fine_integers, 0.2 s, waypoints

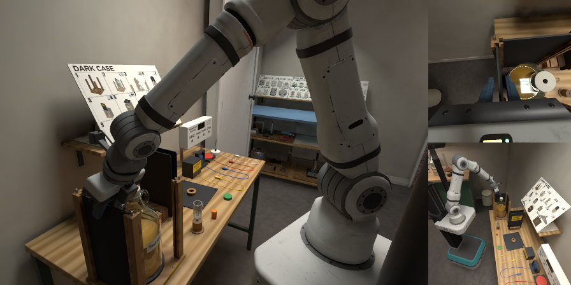R 393 446 267, 45 22 -87, 44 -90 -1, 24. Base. Camera -82 525 586, 73 -60 -34, -62 -78 4
39267,44589,26712,-28462,-6591,-7616,2351,0,0,0

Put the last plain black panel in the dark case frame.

39033,44509,27158,-28460,-6594,-7613,2351,7,1,-1
